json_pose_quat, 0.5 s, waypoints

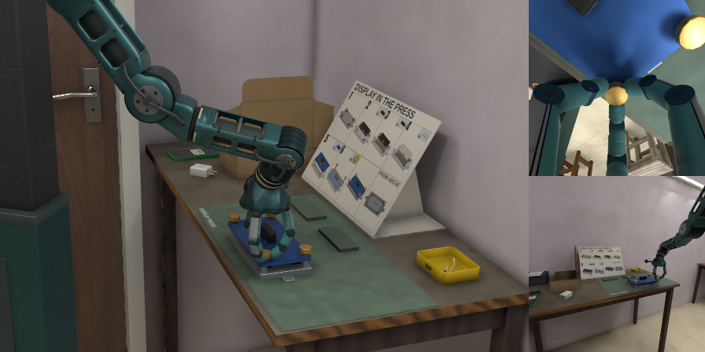R 214 -379 58, -3 -2 -100, -63 -78 3, 20, tips 0 -19 151, 15 9 151, -16 9 152. Base. Camera -1162 -755 731, 91 25 -34, 27 -96 2
{"arm": {"position": [0.214, -0.379, 0.058], "rotation": [0.014, 0.943, -0.333, -0.011], "gripper": 0.020, "thumb": [0.000, -0.019, 0.151], "index": [0.015, 0.009, 0.151], "middle": [-0.016, 0.009, 0.152]}, "base": [0.000, 0.000, 0.000]}

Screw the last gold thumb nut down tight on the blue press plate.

{"arm": {"position": [0.214, -0.378, 0.059], "rotation": [0.010, 0.582, -0.813, -0.018], "gripper": 0.005, "thumb": [0.000, -0.006, 0.145], "index": [-0.001, -0.001, 0.142], "middle": [0.001, -0.003, 0.141]}}
